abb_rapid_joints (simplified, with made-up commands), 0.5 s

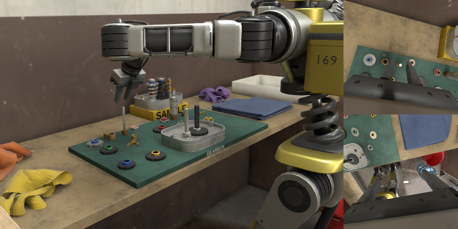R joints 123 72 -86 129 -59 110 -117, 280 -270 1139, 0 0 -100, 0 -100 0, 110. L joints 90 40 -98 90 -115 64 57, 593 195 958, 50 0 -87, 0 -100 0, 30. Torso joints 426. Base. Camera -356 856 1228, 69 -66 -28, -70 -72 -3
T_ROB_R: MoveAbsJ [122.8,72.3,-86.3,129.0,-58.9,109.7,-117.3], v10, fine, tool0;
T_ROB_R: g_MoveTo 110.0;
T_ROB_L: MoveAbsJ [90.4,40.2,-98.3,90.1,-114.9,64.0,57.3], v10, fine, tool0;
T_ROB_L: g_MoveTo 30.3;
Set_torso [426.0];
Set_base [0.0,0.0,0.0];

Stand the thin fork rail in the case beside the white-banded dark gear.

T_ROB_R: MoveAbsJ [122.8,72.3,-86.3,129.0,-58.8,109.8,-117.3], v10, fine, tool0;
T_ROB_L: MoveAbsJ [87.5,39.4,-99.0,89.0,-117.6,61.7,58.7], v30, fine, tool0;
Set_base [0.1,0.0,0.0];
